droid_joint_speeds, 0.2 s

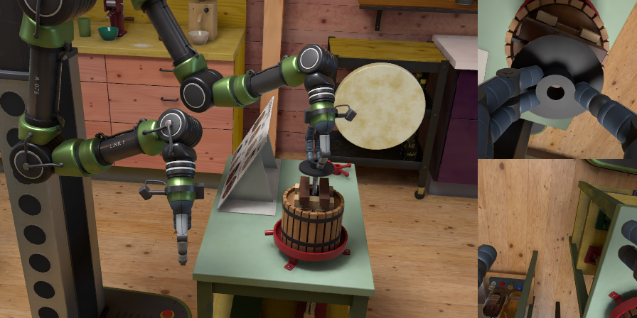R joints 2 -20 133 -38 -97 -118, 337 -300 187, 0 0 -100, -27 96 0, 106, tips 0 -62 145, 12 61 146, -12 61 147. L joints -19 28 91 30 -91 136, 602 -19 266, 0 1 -100, 32 -95 -1, 25, tips 0 22 145, 12 -20 147, -12 -21 147. Torso joints 630. Base. Camera 606 -1233 856, -14 89 -44, 99 17 2

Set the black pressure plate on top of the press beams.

[0.00, 0.00, 0.00, 0.00, 0.00, 0.00, 0.15, 0.000, 0.000, 0.000, 0.000, 0.000, 0.000, 0.000, 0.000, 0.000, -0.02, 0.01, -0.16, -0.03, 0.06, -0.03, 0.92, 0.000, 0.000, 0.000, 0.000, 0.000, 0.000, 0.000, 0.000, 0.000, 0.000, 0.000, 0.000, 0.00]
